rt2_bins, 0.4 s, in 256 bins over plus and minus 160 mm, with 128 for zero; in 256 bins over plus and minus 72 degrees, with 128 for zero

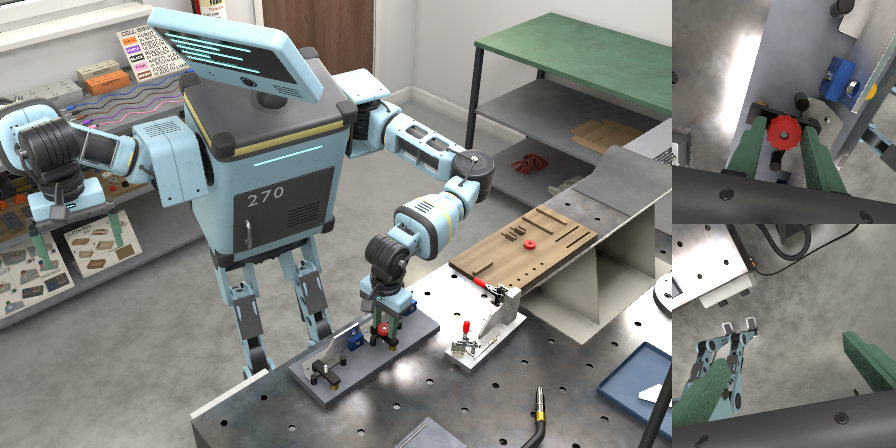R 337 -482 425, 0 0 -100, 0 -100 0, 110. L 455 69 66, 0 0 -100, -95 -31 0, 35. Base. Camera 1329 -505 1125, -71 37 -59, 48 88 -2

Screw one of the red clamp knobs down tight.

0 128 128 128 128 128 128 0 128 128 128 128 128 212 174 128 128 128
